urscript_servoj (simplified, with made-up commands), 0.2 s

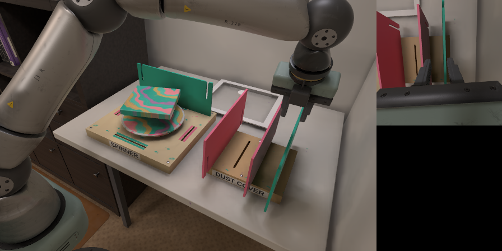R joints 27 38 -48 71 47 77 -78, 459 -473 196, 34 2 -94, 5 -100 0, 31. Torso joints 352. Base. Camera -55 -499 507, 69 40 -61, 51 -86 0
servoj([0.4628, 0.6687, -0.8414, 1.2478, 0.8287, 1.3508, -1.3663])
rq_move(184)
set_torso([0.352])
set_base([0.000, 0.000, 0.0000])

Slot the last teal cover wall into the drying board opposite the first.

servoj([0.4803, 0.6785, -0.8433, 1.2339, 0.8377, 1.3407, -1.3427])
